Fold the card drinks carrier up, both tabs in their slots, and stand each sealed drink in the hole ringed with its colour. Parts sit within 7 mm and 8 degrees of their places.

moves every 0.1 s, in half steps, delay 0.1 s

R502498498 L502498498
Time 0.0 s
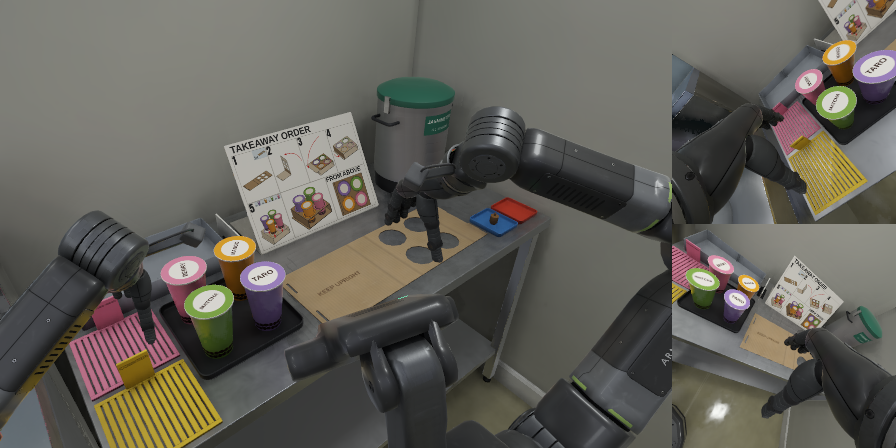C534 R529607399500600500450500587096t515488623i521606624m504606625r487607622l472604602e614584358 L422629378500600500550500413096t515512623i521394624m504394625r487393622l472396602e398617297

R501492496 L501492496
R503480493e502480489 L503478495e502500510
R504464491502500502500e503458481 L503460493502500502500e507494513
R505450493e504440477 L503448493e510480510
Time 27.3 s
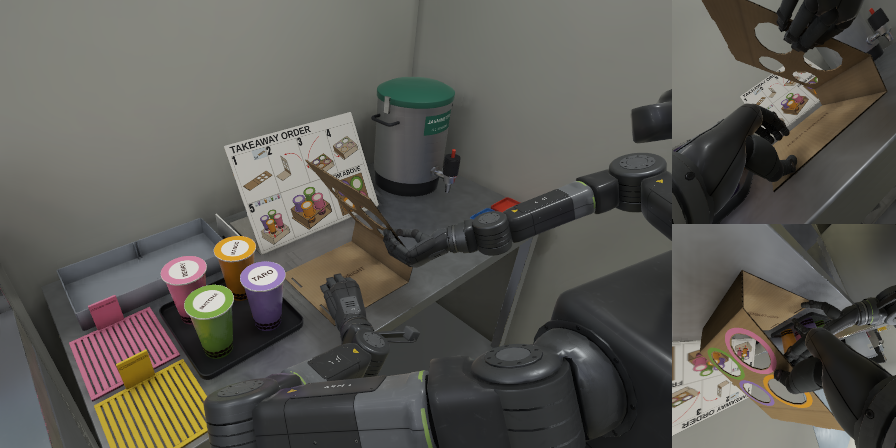C534 R529651459426492567451574454000t516539624i521551626m503549625r488547621l473547609e647608449 L503681440482570569517571432035t516477623i521428625m504427625r488426622l472425609e470633334

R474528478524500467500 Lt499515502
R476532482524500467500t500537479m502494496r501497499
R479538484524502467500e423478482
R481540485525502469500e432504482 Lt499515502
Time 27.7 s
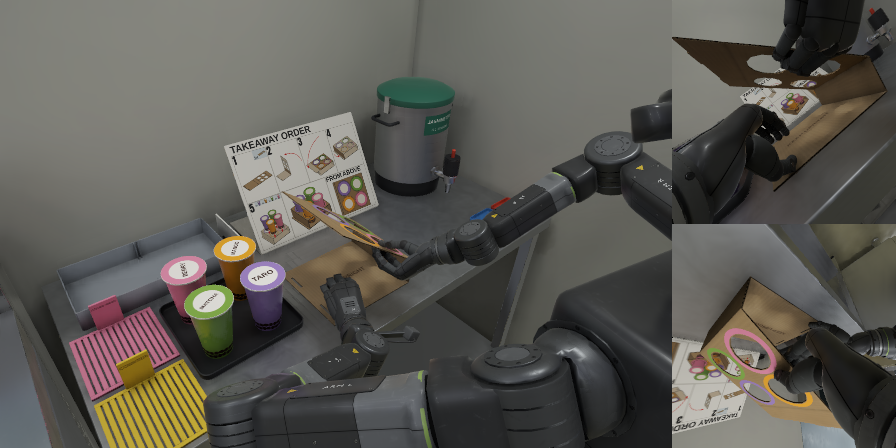C534 R524657455425497566470590469000t516539624i521551626m504549625r488547621l473547609e630598447 L502681440483570569517571432034t516476623i521428625m504427625r488426622l472425609e470633334

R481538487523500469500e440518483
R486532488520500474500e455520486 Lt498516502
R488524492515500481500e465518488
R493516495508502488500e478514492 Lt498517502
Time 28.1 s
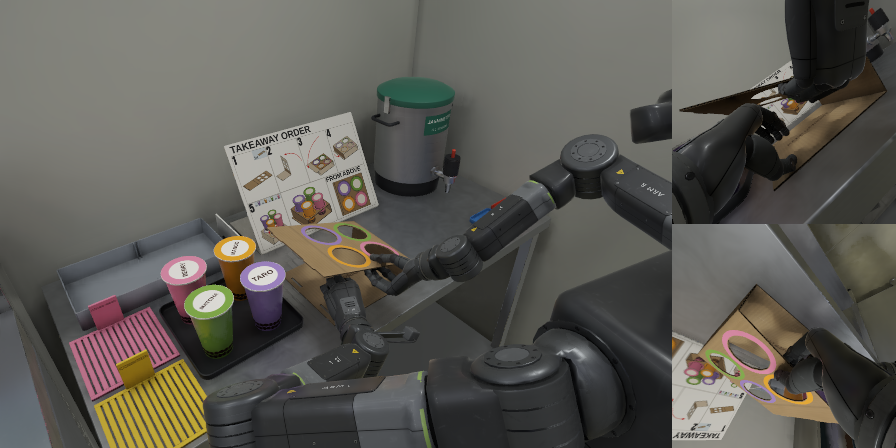C534 R520665452425502566490598485000t516539624i521551626m505550625r488548622l473547609e619600444 L502681440483570569517571432034t516476623i521428625m504427625r488426622l472425609e470633334

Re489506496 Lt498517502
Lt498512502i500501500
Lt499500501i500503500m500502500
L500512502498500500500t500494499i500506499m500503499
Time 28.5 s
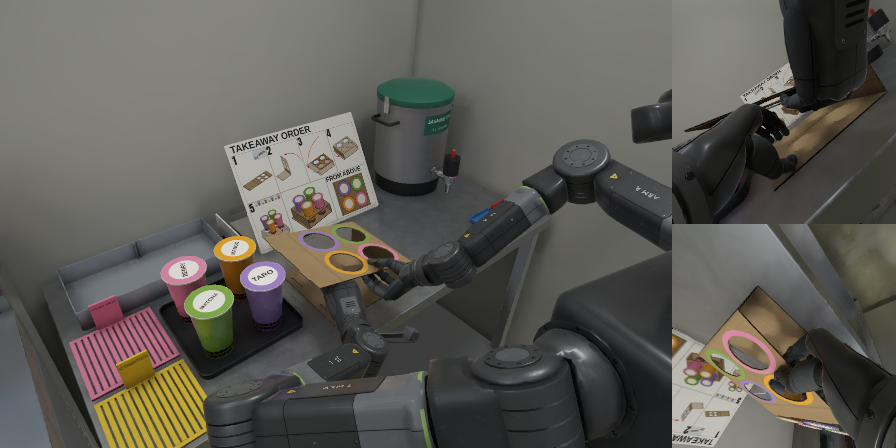C534 R519666451425503566495599490000t516539624i521551626m505550625r488548622l473547609e616601443 L503681440483570569517571432033t516475624i521428625m504427625r488426622l472425609e470633333

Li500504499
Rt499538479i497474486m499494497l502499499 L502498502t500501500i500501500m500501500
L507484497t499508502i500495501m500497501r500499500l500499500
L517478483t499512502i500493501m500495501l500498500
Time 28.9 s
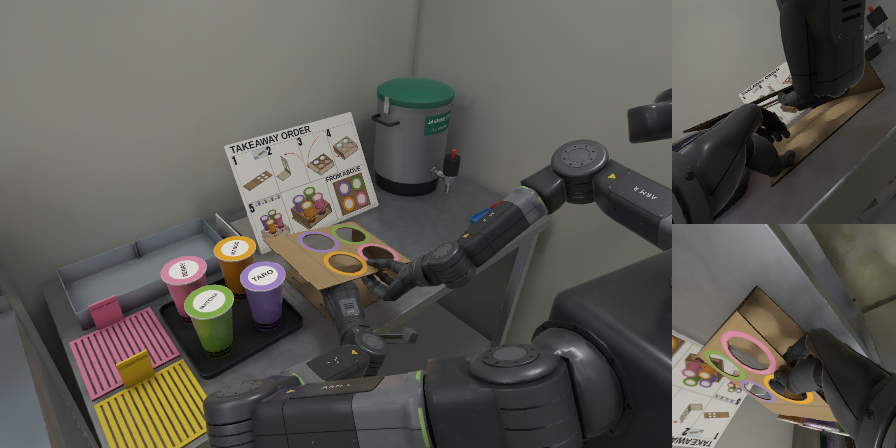C534 R519667451425503566495599489000t516539624i521550626m505550625r488548622l473548609e616601443 L502683440483571568517571431022t516468622i521433625m504430624r488426622l472425609e470634334

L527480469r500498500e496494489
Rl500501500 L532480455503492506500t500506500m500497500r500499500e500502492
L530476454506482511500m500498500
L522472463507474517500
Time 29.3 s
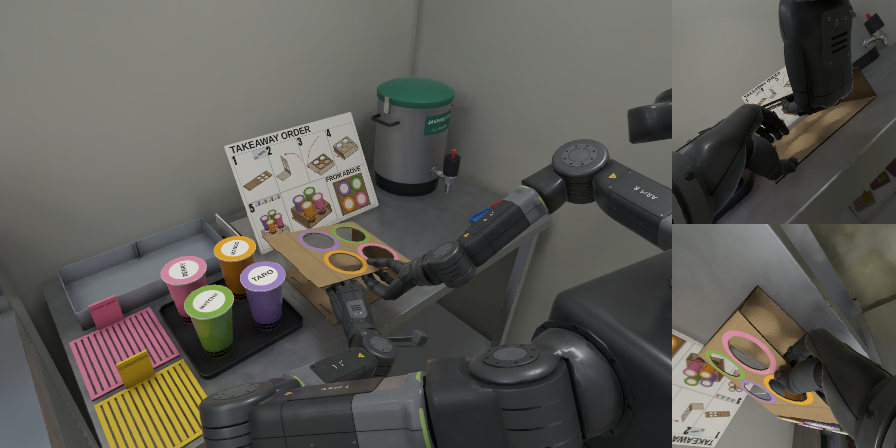C534 R519666452425503567495599489000t515539624i521550626m504550625r488548622l474548608e616601443 L506679434481570569518571432039t515480624i521426626m504426625r488425622l472423609e469633332

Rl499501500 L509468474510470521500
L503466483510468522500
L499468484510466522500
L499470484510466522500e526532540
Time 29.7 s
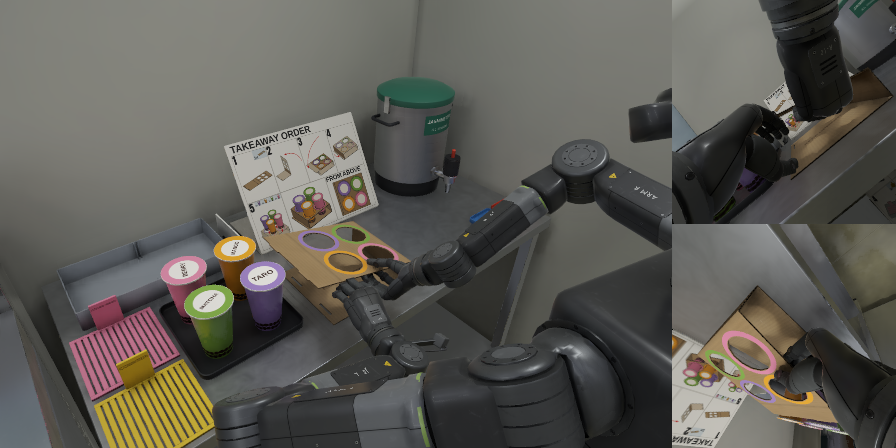C534 R519667452425503567495599489000t515539624i521550626m504550625r488548622l474549608e616601443 L508673428460562567521578441041t515481624i521426626m504425625r488425622l472423609e472639335

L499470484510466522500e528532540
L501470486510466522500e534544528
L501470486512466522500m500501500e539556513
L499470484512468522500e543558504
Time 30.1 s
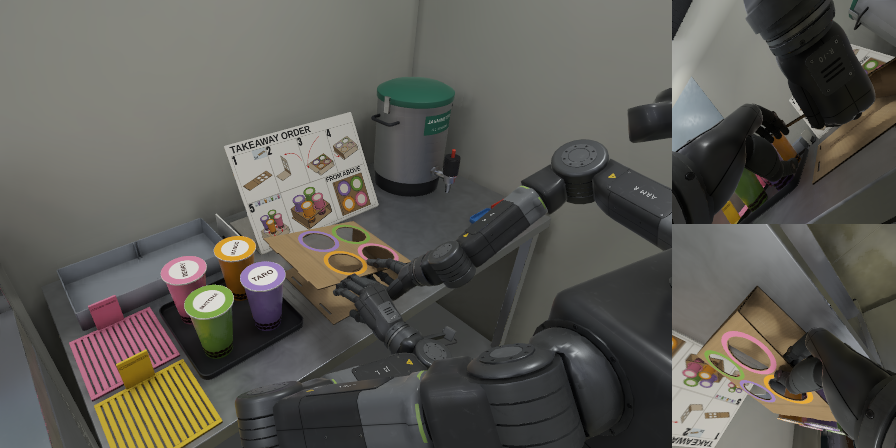C534 R519667452425503566495599489000t515539624i521551626m504550625r488548622l473549608e616601443 L506667425437550559521585451041t515481624i521426626m504424625r488425622l472423609e478646342

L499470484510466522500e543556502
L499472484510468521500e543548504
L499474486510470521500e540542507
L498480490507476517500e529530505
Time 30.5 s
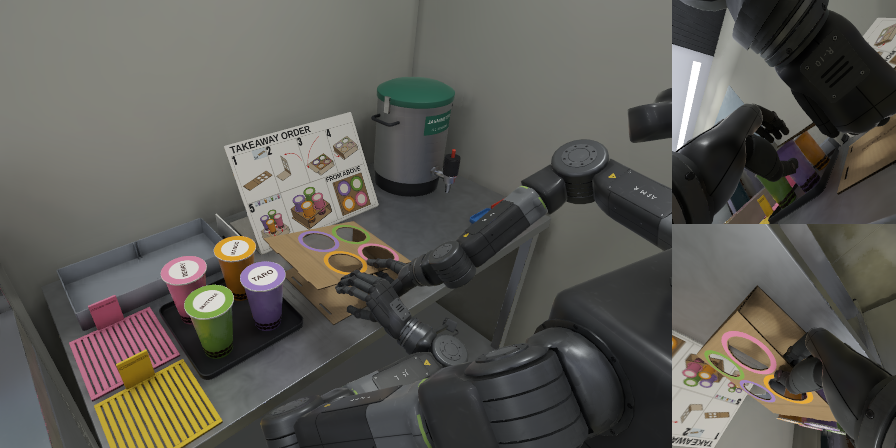C534 R519667452425503566495599489000t515539624i521551626m504550625r488548622l473549608e616601443 L505661421419535546518591462041t515481624i521426626m504425625r488425622l472423609e486657342

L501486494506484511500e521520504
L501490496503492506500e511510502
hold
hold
